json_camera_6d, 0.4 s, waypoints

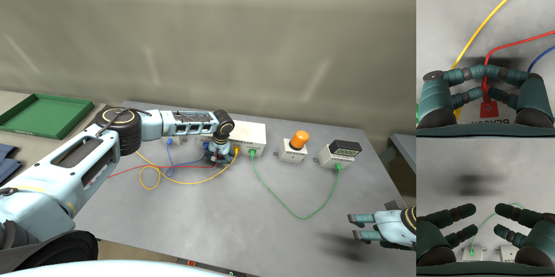R 426 259 428, 0 63 77, -98 -15 13, 24, tips 19 -20 109, 19 20 109, -19 20 109, -19 -20 109. L 46 94 705, -1 67 74, -94 -26 22, 0, tips 19 4 110, 19 -6 110, -19 -11 107, -19 11 107. Base. Head 12 50. Camera 637, 0 -64 -77
{"right": {"position": [0.426, 0.259, 0.428], "rotation": [-0.197, 0.758, -0.622, -0.980, -0.150, 0.128], "gripper": 0.024, "thumb": [0.019, -0.020, 0.109], "index": [0.019, 0.020, 0.109], "middle": [-0.019, 0.020, 0.109], "ring": [-0.019, -0.020, 0.109]}, "left": {"position": [0.046, 0.094, 0.705], "rotation": [-0.341, 0.696, -0.632, -0.940, -0.257, 0.224], "gripper": 0.000, "thumb": [0.019, 0.004, 0.110], "index": [0.019, -0.006, 0.110], "middle": [-0.019, -0.011, 0.107], "ring": [-0.019, 0.011, 0.107]}, "base": [0.000, 0.000, 0.000], "head": [0.202, 0.880]}

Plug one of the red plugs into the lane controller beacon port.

{"right": {"position": [0.426, 0.259, 0.428], "rotation": [-0.197, 0.758, -0.622, -0.980, -0.150, 0.128], "gripper": 0.023, "thumb": [0.019, -0.019, 0.108], "index": [0.019, 0.020, 0.109], "middle": [-0.019, 0.019, 0.109], "ring": [-0.019, -0.020, 0.109]}, "left": {"position": [0.050, 0.080, 0.719], "rotation": [-0.335, 0.697, -0.634, -0.942, -0.254, 0.218], "gripper": 0.000, "thumb": [0.019, -0.014, 0.090], "index": [0.019, 0.018, 0.079], "middle": [-0.019, 0.011, 0.083], "ring": [-0.019, -0.011, 0.083]}, "base": [0.000, 0.000, 0.000], "head": [0.200, 0.880]}
